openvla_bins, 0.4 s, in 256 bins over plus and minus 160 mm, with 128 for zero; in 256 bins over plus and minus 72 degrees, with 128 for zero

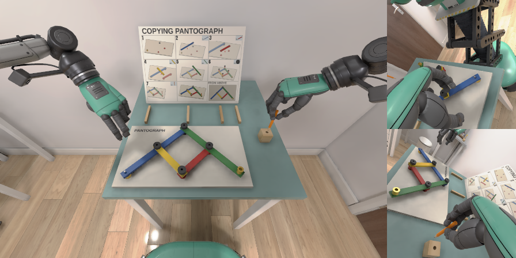R 248 -40 463, -11 63 77, -95 -29 10, 0, tips 15 41 123, 24 56 125, 6 55 125, -10 40 64, -20 37 59. L -223 0 445, 0 64 77, -76 -50 42, 50, tips 15 -15 124, 23 -79 126, 6 -79 125, -10 -41 66, -21 -39 59. Base. Head 0 40. Camera 474, 0 -64 -77

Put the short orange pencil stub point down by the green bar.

88 163 98 129 118 115 0 128 128 128 128 128 128 128 128 128 128 128 128 128 128 128 128 128 128 128 128 128 132 128 128 128 128 128 128 128 128 128 128 128 128 128 128 128 128 128 128 128 128
